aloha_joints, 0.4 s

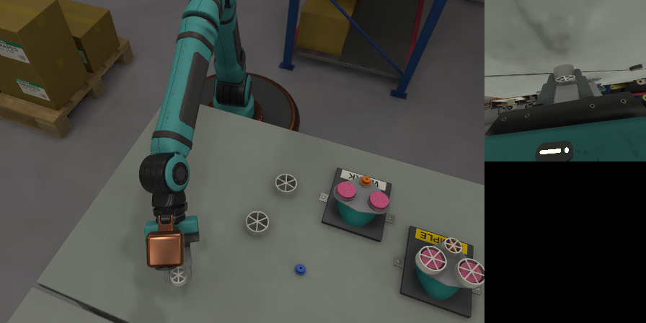R joints 4 15 93 28 29 -38, 953 -7 54, 70 19 -69, -26 97 0, 36. Camera 1244 164 884, -59 -6 -80, -11 99 0
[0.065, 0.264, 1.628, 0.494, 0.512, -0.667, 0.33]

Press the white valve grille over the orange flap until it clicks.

[-0.066, 0.156, 1.731, 0.331, 0.470, -0.439, 0.24]
